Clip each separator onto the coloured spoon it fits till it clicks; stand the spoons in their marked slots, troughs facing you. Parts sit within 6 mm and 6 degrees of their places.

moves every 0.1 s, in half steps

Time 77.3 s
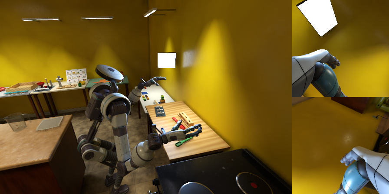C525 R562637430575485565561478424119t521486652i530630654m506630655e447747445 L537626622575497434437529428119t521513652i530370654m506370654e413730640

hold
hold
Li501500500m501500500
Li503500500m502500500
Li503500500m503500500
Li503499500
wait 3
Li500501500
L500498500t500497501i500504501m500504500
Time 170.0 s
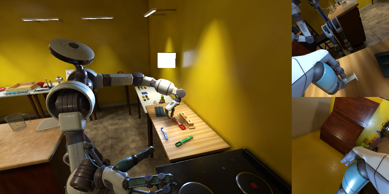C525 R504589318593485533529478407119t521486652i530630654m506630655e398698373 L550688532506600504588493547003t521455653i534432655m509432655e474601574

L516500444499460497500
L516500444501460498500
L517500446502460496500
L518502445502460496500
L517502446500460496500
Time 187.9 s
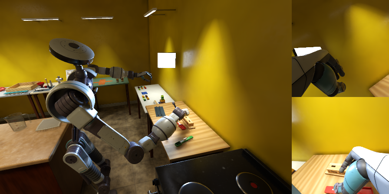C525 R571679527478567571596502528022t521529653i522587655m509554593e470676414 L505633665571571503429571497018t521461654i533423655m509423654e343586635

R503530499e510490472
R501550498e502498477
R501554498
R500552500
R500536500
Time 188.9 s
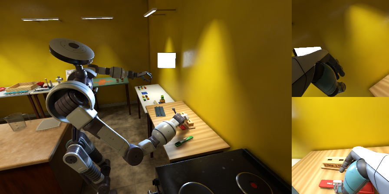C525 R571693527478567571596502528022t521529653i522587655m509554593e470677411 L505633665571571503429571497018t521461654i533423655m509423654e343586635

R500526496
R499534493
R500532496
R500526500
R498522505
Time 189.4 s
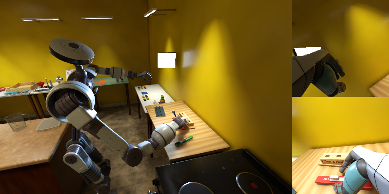C525 R571700526478567571596502528022t521529653i522587655m509554593e468678410 L505633665571571503429571497018t521461654i533423655m509423654e343586635

R496518509e502498501
R497520507499500502500t500502501i501497500e505494494
R498516505t500505500i501494500e506496496
R498512504i501494500
Rt500505500i500495500
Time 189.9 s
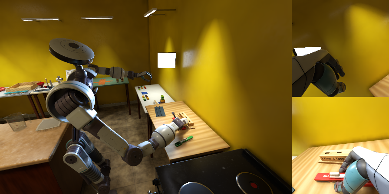C525 R570704528477567571596503528015t522532653i523582655m509554592e468678410 L505633665571571503429571497018t521461654i533423655m509423654e344586635

Rt500504500i500497500
Rt500499500
Rt500503499i501494498m499500499
R500494500t500507498i501490497m500499496
R500484500t501510498i502489497
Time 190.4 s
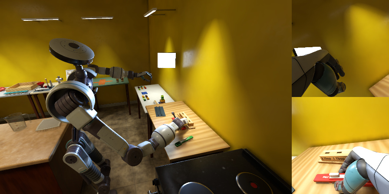C525 R570704528477567571596503528011t522535653i523578654m509554591e468678410 L505633665571571503429571497018t521461654i533423655m509423654e343586635

R502466501t501512497i502488497m500500496
R502458501t501508498i501493498m500500496
R500470500t500505499i500495499m500500496
Ri500496499m500500496
Rm500500496
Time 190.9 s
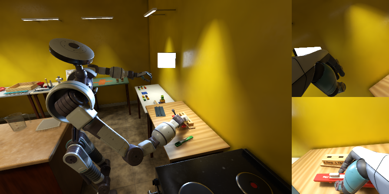C525 R570697528477567571596503528011t522535653i523578655m509554585e470677410 L505633665571571503429571497018t521461654i533423655m509423654e343586635

Rt501504499m500500496
hold
R501488503501498498500i501496499m500501498
R502468505500496496500t501506499i501495499m500502499
R507448510495490491500
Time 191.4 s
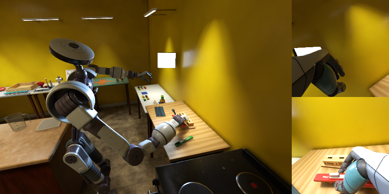C525 R571695528477567571596501530011t522535653i524578655m509555580e470676410 L505633665571571503429571497018t521461654i533423655m509423654e343586635

R512438518489482484500
R515438524488476477500
R516448529485472474500
R516458529485472474500
R517460530485472474500
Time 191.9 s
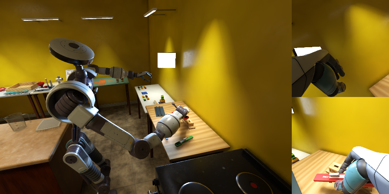C525 R574681534478578558587488549011t522535653i524579655m509556580e481666413 L505633665571571503429571497018t521461654i533423655m509423654e343586635

R518468528485472474500t500504499
R516472529485472474500i500495499m500500501
R516474529485472474500t500505499i500494499
R516476529487472475500t501507499i501493499m500499500
R517476530487472475500t501505499i501495499m500500499
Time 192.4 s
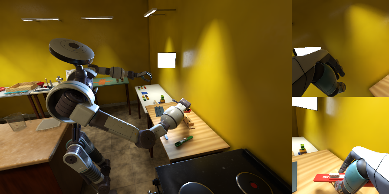C525 R578675540484588544570479568012t522535653i523578655m509556581e491654421 L505633665571571503429571497018t521461654i533423655m509423654e343586635

R516480529485472474500
R516480529486472472500
R514482528486472472500t500504499i500496499m500500501
R514484528485472474500m500500502
R516484529485472474500t500503499i500497499m500499503
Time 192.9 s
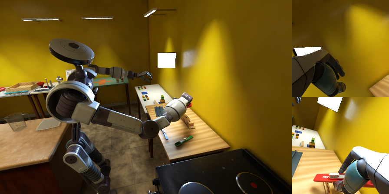C525 R583670547497596529542475587012t522535653i523578655m509555581e497643430 L505633665571571503429571497018t521461654i533423655m509423654e343586635

R513488530485472474500
R514490528485474474500m500500502
R514490528485472474500t501506499i501494499
R515492526485472474500t501510498i501491498m500500499
R514492528487472475500t501511497i501490497m500500497
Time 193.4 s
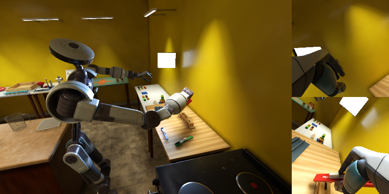C525 R587668554514597518513480597011t522535653i523578655m509555583e500632441 L505633665571571503429571497018t521461654i533423655m509423654e343586635

R514494528486472472500t501510498
R512498527485472474500t501507499i501493498m500501497e504456539
R513502525485474474500t501508498i501492498e507452534
R513506521488478477500t501509498e505458528
R509512515492484483500t501508498e500472524
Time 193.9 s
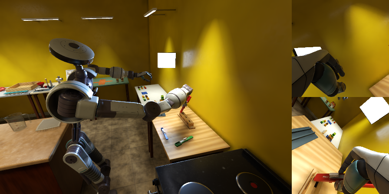C525 R592668560532594512487492599011t522535653i523578655m509556579e501621451 L505633665571571503429571497018t521461654i533423655m509423654e343586635

R505512509495490491500t500506499i501494499e500484515
R503506503t500503499i500496499m500500501
Ri500497499m500499503
Rm500499504
Rm500499504
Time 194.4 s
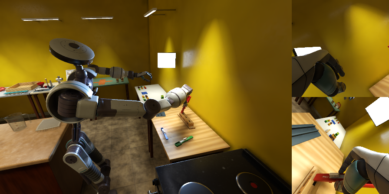C525 R593669561535593512482494598012t522535653i523579655m509555582e501619453 L505633665571571503429571497018t521461654i533423655m509423654e343586635

Rt501505499i501495499
R503498493501502498500t501506499i501494499
R508496486502504496500t500506499m500501499
R510498487m500501498
R506500496t500505499
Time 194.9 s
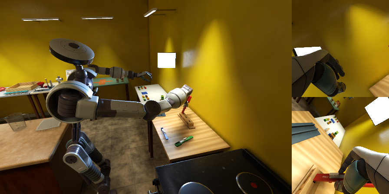C525 R594669560537592511484494599011t522535653i523579655m509555583e502620450 L505633665571571503429571497018t521461654i533423655m509423654e344586635

R504502502i500495499
R503504503t500504499i500496499m500499501e502492501
Re503490497
R504502500t500503500m500499502
R504506500e501490503
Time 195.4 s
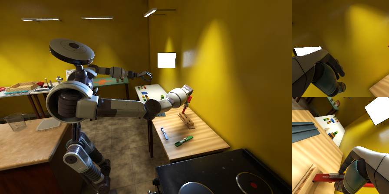C525 R595669560537592512484494599011t522535653i523578655m509554583e502619451 L505633665571571503429571497018t521461654i533423655m509423654e343586635

R506508501m500500502e499488506
R505508502e499486506
R505506502e498490505
R500508500501500498500i500497499e501502492
R493508497502500495500i500498499m500500501e503516473
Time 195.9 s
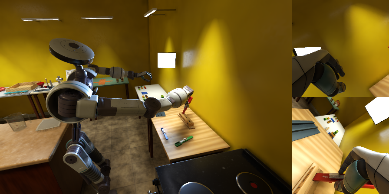C525 R596672560537592512484494599012t522534653i523578655m509554585e502616452 L505633665571571503429571497018t521461654i533423655m509423654e343586635

R485506495502500486500t500503499m500500502e508532442
R478502495504500480500i500498500e508538427
R481506494505500485500t501504499i501496499e505530445
Ri501495499m500500499e501512474
R499498502t502505499i501494499m500500498
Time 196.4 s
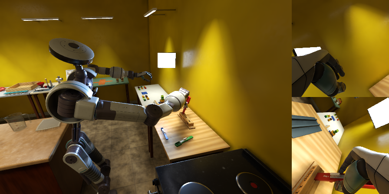C525 R593671559548587514484493598011t522535653i524579655m509554587e504622439 L505632665571571503430571497018t521461654i533423655m509423654e343586634

Rt500504499i500496499
hold
hold
Rt501504499
R499498497
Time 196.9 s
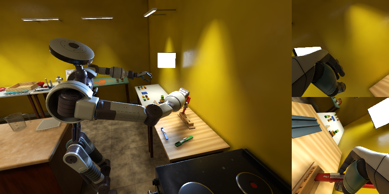C525 R593672559547587514483493598011t522535653i523579655m509554585e504623440 L505633665571571503429571497018t521461654i533423655m509423654e344586635

hold
hold
Rt501505499
Ri501495499m500500499
hold
R494502499501500492500
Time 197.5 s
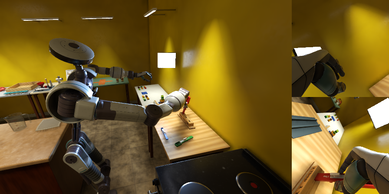C525 R593672559548587514483493598011t522535653i524578655m509554584e504623439 L505633665571571503429571497018t521461654i533423655m509423654e343586635

R479508497502500477500
R468518494503500469500i500496499
R466524494505500469500
R476528494505500478500m499500499
R487526499
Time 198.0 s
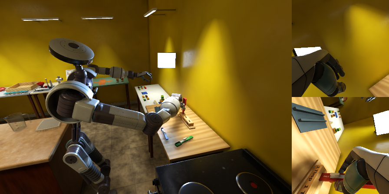C525 R587677558565574516482494598011t522535653i523578655m509554584e503631427 L505633665571571503429571497018t521461654i533423655m509423654e344586635

R496518500502500496500t500502500i500498500
R499512502t499500500i500500501m501500501
R500510500t500499500i500501500
hold
R501502498t501499500i500501499
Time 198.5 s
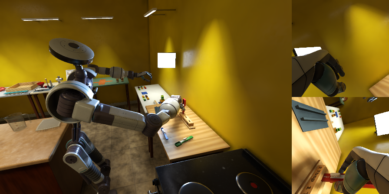C525 R587679558566573516482494598013t522533653i523580655m510554584e502633427 L505633665571571503429571497018t521461654i533423655m509423654e343586635

Rt501499500i500501500
Rt500495500i499505500
R500500500t500494500i499508500m499500503
Rt499495500m499498504
Rt500499500m499498505
Ri500501500m500499504
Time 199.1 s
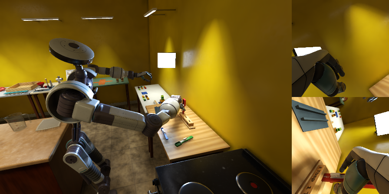C525 R587679558566573516482494598022t522528653i522588655m509553588e502633426 L505633665571571503429571497018t521461654i533423655m509423654e344586635

R495492498t500503500i500497500m500502504
R484474493499502502500t500508499i501492499m500502501
R471456483499510506500t499500500i500499500m500501502
R459442469499522513500t499500500i500501500
R457446459499530517500i500502500m500500502
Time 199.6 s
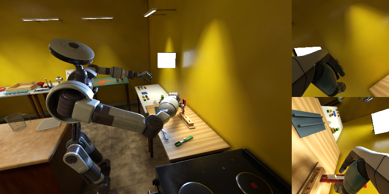C525 R582672554564576511490494599018t521531653i523585655m509554592e502633421 L505633665571571503429571497018t521461654i533423655m509423654e344586635

R465456456498534519500e504496471
R473468457500536520500
R479476458500538520500
R481480459502538521500
R482484457502536521500
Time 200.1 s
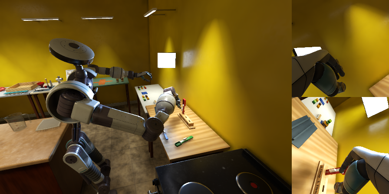C525 R574663543551586494522494597018t521531653i523585655m509554593e502633415 L505633665571571503429571497018t521461654i533423655m509423654e344586635

R485486456504536521500
R486488457504536519500
R488490458507538518500
R488494458507536518500
R490494458508536517500
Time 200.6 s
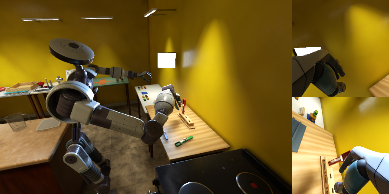C525 R569661531532594486552495585018t521531653i523585655m509554593e501636412 L505633665571571503429571497018t521461654i533423655m509423654e344586635

R491494457510536517500e495508482
R491496457511536516500e494510480
R492498455511536516500
R491502457513536515500
R494500456514536513500
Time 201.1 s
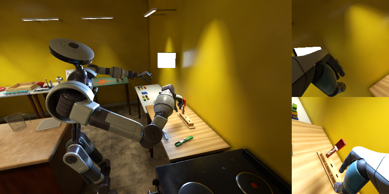C525 R566660520515598489577496564018t521531653i523585655m509554593e499640407 L505633665571571503429571497018t521461654i533423655m509423654e344586635

R494502456514536513500
R494504456515536511500
R492504455517536512500
R492506455517536510500
R494506456516536507500
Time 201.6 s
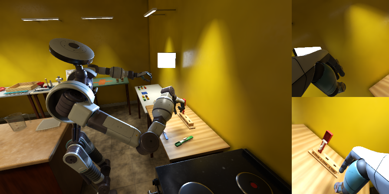C525 R564661509503600501593497536018t521531653i523585655m509554593e494648400 L505633665571571503429571497018t521461654i533423655m509423654e343586635

R494508456516536507500e478526471
R494508456517536505500e476526470
R492508455518536504500
R494512456518536504500
R493512457519536502500
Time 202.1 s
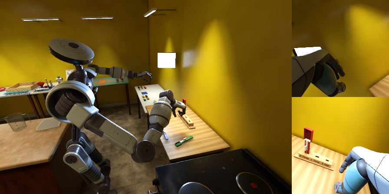C525 R562663498501599517600498504018t521531653i523585655m509554593e487656392 L505633665571571503429571497018t521461654i533423655m509423654e344586635

R493512457519536502500
R492514455520536500500
R494516456519536497500
R493518457517536497500e462534477
R495516458518536495500e463534479
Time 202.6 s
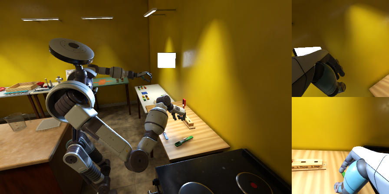C525 R561666488510594532596499472018t521531653i523585655m509554593e477665387 L505633665571571503429571497018t521461654i533423655m509423654e344586635

R494518460518536495500e460536482
R492524459518536493500e456538487
R494522460517536492500
R494526460517536492500
R496528461516536489500
